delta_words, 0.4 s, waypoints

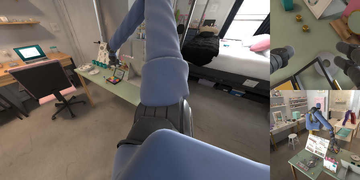R -238 455 995, -16 68 72, 93 -13 34, 75, tips 0 -50 176, 15 48 178, -15 48 178. Base. Head -66 39. Camera 1376, 0 63 77, 100 0 0

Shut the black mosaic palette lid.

R left 3 down 30 near 3 tipnear 1t500500500i500500500m500500500 B500500500
